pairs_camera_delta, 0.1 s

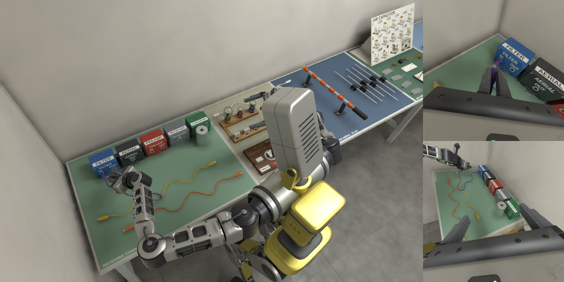R 160 -117 1174, -89 25 39, -14 -95 29, 110. L -425 160 1198, -77 3 64, 44 -70 56, 12. Base. Camera 1156, 1 -61 -79

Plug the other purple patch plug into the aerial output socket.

R: position x=+0 y=+0 z=+0 | L: position x=+29 y=-30 z=+13 rotation rx=+0.4 ry=+5.6 rz=+6.4 grip=-12 | base forward=+0 left=+0 turn_left=+0.0
